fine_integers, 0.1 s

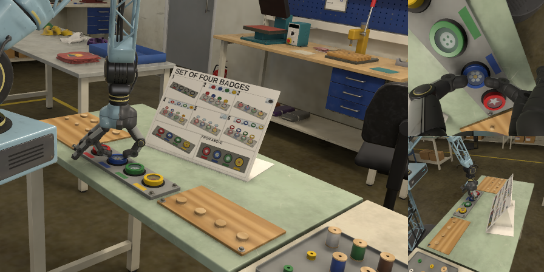R 613 76 20, 0 0 -100, -61 79 0, 31, tips 0 -28 156, 30 124 157, 0 26 158, -30 125 157. Camera -482 -787 615, 83 43 -34, 49 -87 9
61324,7625,2030,-10071,29717,-17,3137,0,-2824,15629,3034,12435,15654,0,2643,15798,-3034,12453,15690

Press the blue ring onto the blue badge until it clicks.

61225,7644,979,-10088,29778,41,1684,0,-2174,15479,3034,11980,16059,0,1589,15499,-3034,11752,16291
